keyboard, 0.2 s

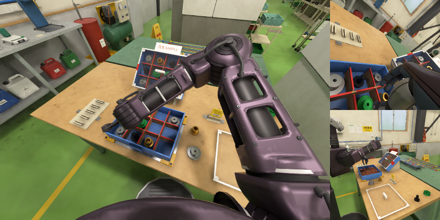R -137 395 276, 0 99 13, -34 -12 93, 29, tips 13 18 105, 20 60 106, 5 60 106, -8 34 55, -18 33 50. Base. Head 0 52. Camera 528, 0 79 62, 100 0 0

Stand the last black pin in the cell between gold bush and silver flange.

> d46 f2 w11 e5 x1 thumb 0 -2 1 index 0 1 1 middle 0 2 -1
